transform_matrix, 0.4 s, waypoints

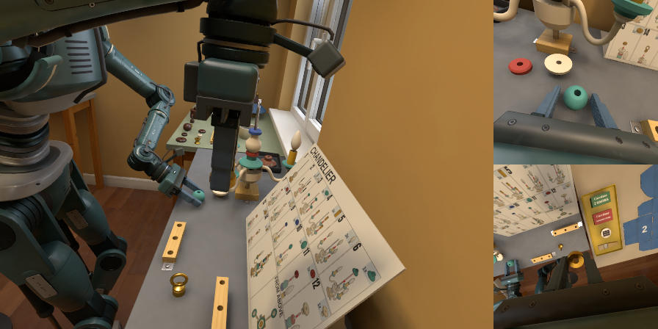R 367 -464 345, -1 0 -100, -32 -95 0, 29. L 399 -12 19, 81 -20 -55, -24 -97 -1, 56. Base. Camera 307 -727 483, 29 86 -42, 96 -26 12
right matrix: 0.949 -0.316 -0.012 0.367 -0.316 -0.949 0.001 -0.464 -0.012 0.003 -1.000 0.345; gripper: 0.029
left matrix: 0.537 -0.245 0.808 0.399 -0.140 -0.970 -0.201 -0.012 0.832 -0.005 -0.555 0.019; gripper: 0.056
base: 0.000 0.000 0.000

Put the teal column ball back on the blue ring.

right matrix: 0.949 -0.316 -0.012 0.368 -0.316 -0.949 0.001 -0.464 -0.012 0.003 -1.000 0.345; gripper: 0.000
left matrix: 0.538 -0.244 0.807 0.399 -0.140 -0.970 -0.200 -0.011 0.831 -0.005 -0.556 0.019; gripper: 0.011
